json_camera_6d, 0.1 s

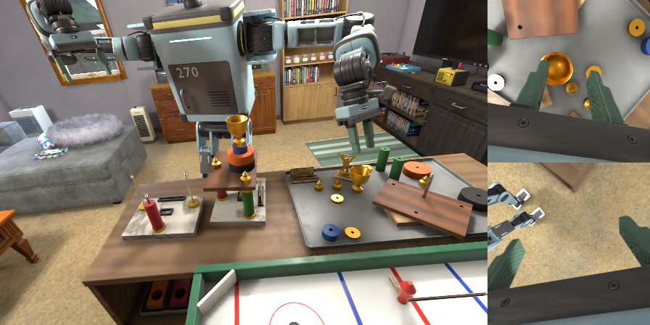R -506 -288 762, 28 90 34, -66 44 -61, 110. L 335 -46 651, 26 95 19, -88 31 -35, 44. Base. Camera 1301, -10 -85 -52
{"right": {"position": [-0.506, -0.288, 0.762], "rotation": [0.699, 0.049, -0.714, -0.657, 0.437, -0.614], "gripper": 0.110}, "left": {"position": [0.335, -0.046, 0.651], "rotation": [0.389, 0.082, -0.918, -0.884, 0.315, -0.346], "gripper": 0.044}, "base": [0.000, 0.000, 0.000]}

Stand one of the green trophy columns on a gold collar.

{"right": {"position": [-0.506, -0.288, 0.762], "rotation": [0.699, 0.050, -0.713, -0.657, 0.437, -0.614], "gripper": 0.110}, "left": {"position": [0.385, -0.042, 0.671], "rotation": [0.453, 0.037, -0.891, -0.840, 0.351, -0.413], "gripper": 0.044}, "base": [0.000, 0.000, 0.000]}
